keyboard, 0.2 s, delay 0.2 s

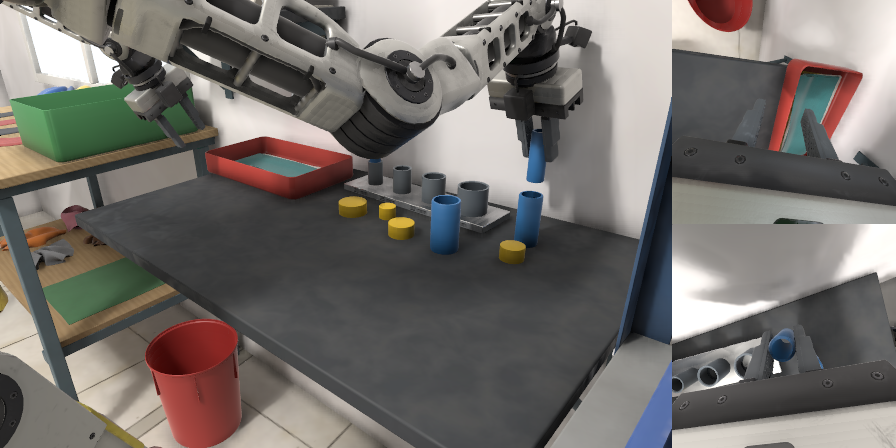R 287 213 714, 29 93 24, 64 0 -77, 24. L -301 229 984, 33 88 34, 62 -47 63, 45. Base. Camera 335, -2 41 91, 100 4 0

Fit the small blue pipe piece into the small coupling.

R> a34 w27 q1 x8
